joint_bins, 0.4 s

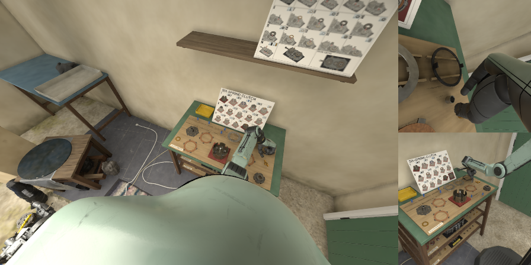R joints 7 30 54 -43 -73 45, 652 -221 65, -27 -26 -93, 63 -78 3, 9, tips 19 37 148, 21 76 150, 8 53 89, -13 49 80. Torso joints 770. Base. Camera 54 19 926, 53 25 -81, 43 -90 0

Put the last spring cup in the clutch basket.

129 129 126 129 130 128 20 128 128 128 128 128 128 128 128 128 128 128 128 128 128 128 128
